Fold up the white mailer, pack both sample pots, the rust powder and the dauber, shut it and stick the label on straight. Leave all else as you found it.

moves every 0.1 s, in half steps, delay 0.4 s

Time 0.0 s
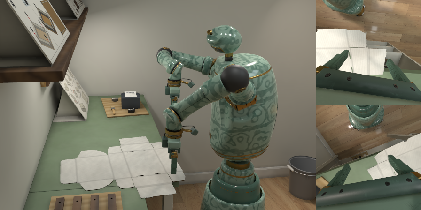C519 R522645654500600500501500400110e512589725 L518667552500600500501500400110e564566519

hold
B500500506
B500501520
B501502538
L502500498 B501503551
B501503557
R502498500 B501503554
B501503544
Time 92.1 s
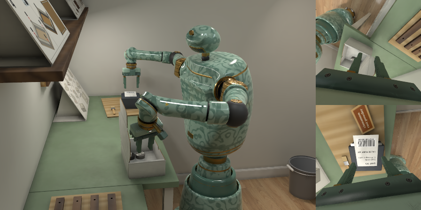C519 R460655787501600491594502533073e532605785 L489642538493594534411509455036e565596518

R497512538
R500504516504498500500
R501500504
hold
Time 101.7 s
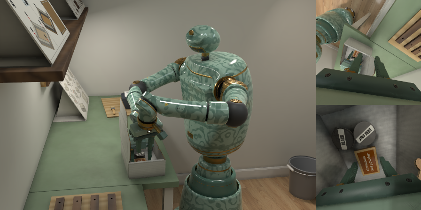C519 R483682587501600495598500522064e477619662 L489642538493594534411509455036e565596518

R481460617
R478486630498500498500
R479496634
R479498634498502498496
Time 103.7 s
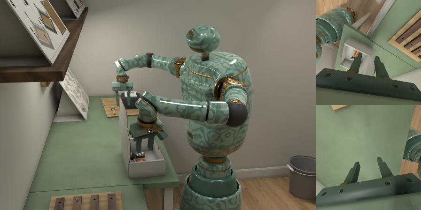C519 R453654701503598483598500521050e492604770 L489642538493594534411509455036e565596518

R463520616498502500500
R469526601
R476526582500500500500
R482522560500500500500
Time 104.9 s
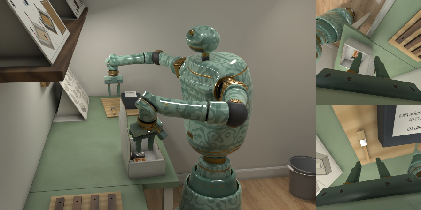C519 R436661755505597478598500520043e505602778 L489642538493594534411509455036e565596518

R496578500
R500562500
R500542500
R500522500
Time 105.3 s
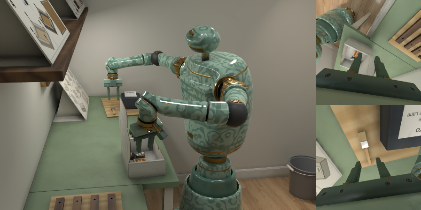C519 R434668755505597478598500519043e503604777 L489642538493594534411509455036e565596518

hold
hold
R502498500500500500480
hold
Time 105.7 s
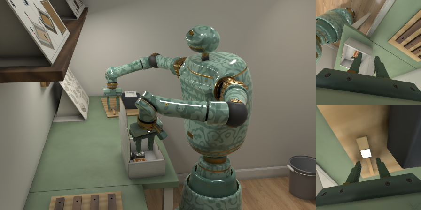C519 R434682754505597478598500519043e500607775 L489642538493594534411509455036e565596518

hold
hold
R500498500500500500477
hold
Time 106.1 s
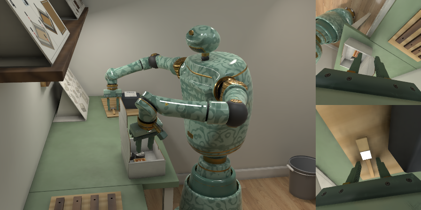C519 R434683754505597478598500519041e500607775 L489642538493594534411509455036e565596518

hold
hold
hold
hold
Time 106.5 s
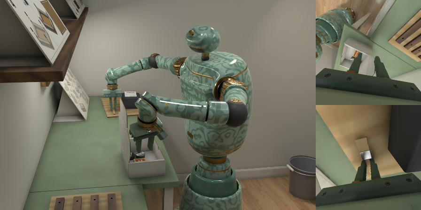C519 R434683754505597478598500519013e500607775 L489642538493594534411509455036e565596518

R502478500
R502452500
R500424500
R502406496
R511396477
R520400452
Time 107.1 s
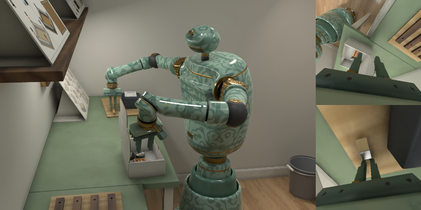C519 R434679754504597478598500519013e500607775 L489642538493594534411509455036e565596518

R532438417
R544480391
R550498377
R552500373
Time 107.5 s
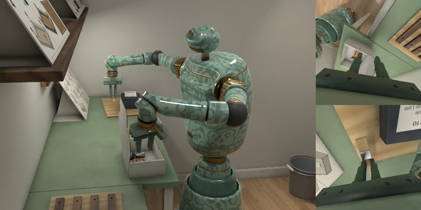C519 R435659751504598478598500519013e503603777 L489642538493594534411509455036e565596518

R552500373
R552500373498498500500e458508479
R550500373e449508469
R550498373e437510456
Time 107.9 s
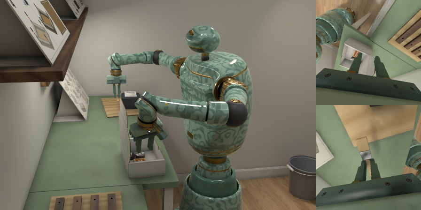C519 R444654728504598479598500519013e504602777 L489642538493594534411509455036e565596518

R552500373e432512449
R552500375496498498500
R552500375
R552500375
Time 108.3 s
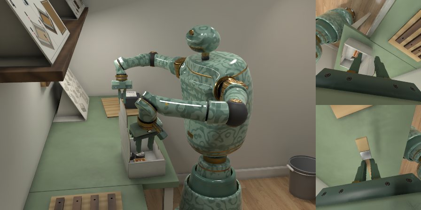C519 R454654701504598479598500520013e496604772 L489642538493594534411509455036e565596518

R552498373
R552498373
R552500375
R552504375498498500500
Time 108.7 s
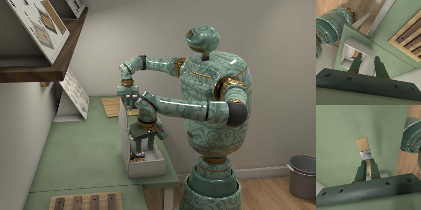C519 R465654674505598478598500520013e480606759 L489642538493594534411509455036e565596518

R552508375
R552512375
R552516377
R551518379
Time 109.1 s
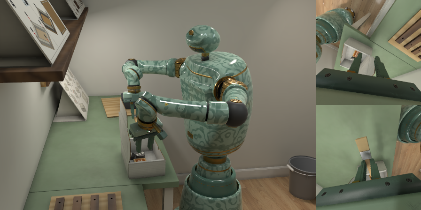C519 R475655647504598479598500521013e465607734 L489642538493594534411509455036e565596518

R546516389498498498500
R541512400
R534510420
R528508439
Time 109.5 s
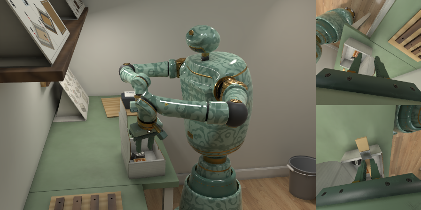C519 R485658620504598479598500521013e460608704 L489642538493594534411509455036e565596518

R514506466
R505502489
hold
hold
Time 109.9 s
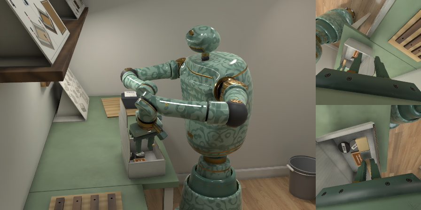C519 R493660600505598479598499522013e465609681 L489642538493594534411509455036e565596518

R500522500
R500544500
R500562500
R498570500e510556503
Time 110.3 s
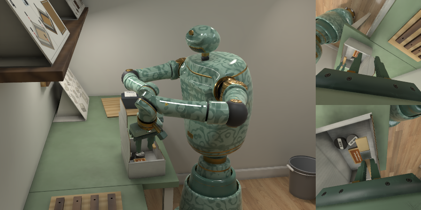C519 R494661597505597478598500522013e466609677 L489642538493594534411509455036e565596518

R500566500
R502554500
R500540500498500502500
R500528500
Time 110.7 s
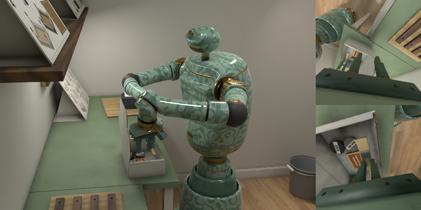C519 R494672597505598479597499522013e467615677 L489642538493594534411509455036e565596518

R502514502
R502502502500500500512
R500498500
hold
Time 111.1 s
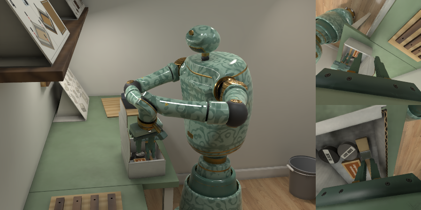C519 R494683597505597478597500522013e469624678 L489642538493594534411509455036e565596518

hold
hold
hold
R502470500
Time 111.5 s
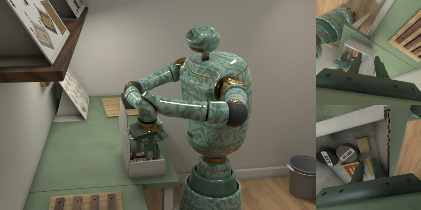C519 R494684597505597478597500522025e470626678 L489642538493594534411509455036e565596518

R500438502
R495410509
R488392517500500500506
R475388535
R465394554
R459412573
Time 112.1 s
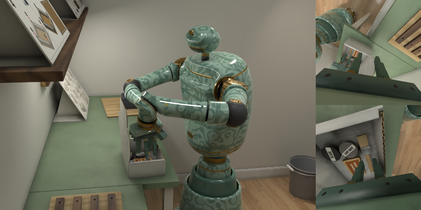C519 R494677597505597478597500522025e468621678 L489642538493594534411509455036e565596518

R459430584502500500504
R464446578
R472460563e494482562
R485480536
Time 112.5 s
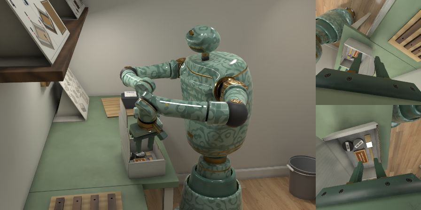C519 R489654604505597477598500522031e463605685 L489642538493594534411509455036e565596518

hold
R500500502
hold
hold
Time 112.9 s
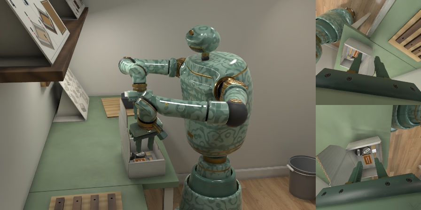C519 R481642620504597477598501522035e460598702 L489642538493594534411509455036e565596518

hold
hold
hold
hold
